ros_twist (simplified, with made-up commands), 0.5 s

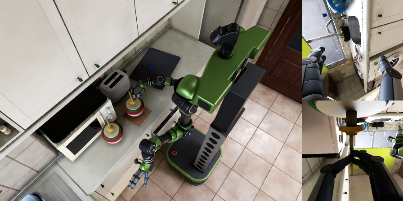R 498 234 1120, -3 100 -2, -100 -3 -7, 0, tips 0 -4 143, 12 4 145, -12 3 145. L 66 670 1102, -23 91 -33, -24 -39 -89, 126, tips 0 75 145, 12 -74 147, -12 -74 147. Base. Camera -185 769 2382, 37 -39 -84, -77 -63 -5

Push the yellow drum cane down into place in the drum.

right_twist: {linear: {x: 0.000, y: 0.000, z: 0.000}, angular: {x: 0.00, y: 0.00, z: 0.00}}
right_gripper: {position: 0.018}
right_thumb: {thumb_x: 0.000, thumb_y: -0.035, thumb_z: 0.008}
right_index: {index_x: 0.000, index_y: 0.030, index_z: 0.004}
right_middle: {middle_x: 0.000, middle_y: 0.035, middle_z: 0.007}
left_twist: {linear: {x: 0.000, y: 0.000, z: 0.000}, angular: {x: 0.00, y: 0.00, z: 0.00}}
left_gripper: {position: 0.126}
left_thumb: {thumb_x: 0.000, thumb_y: 0.000, thumb_z: 0.000}
left_index: {index_x: 0.000, index_y: 0.000, index_z: 0.000}
left_middle: {middle_x: 0.000, middle_y: 0.000, middle_z: 0.000}
cmd_vel: {linear: {x: 0.000, y: 0.000}, angular: {z: 0.000}}
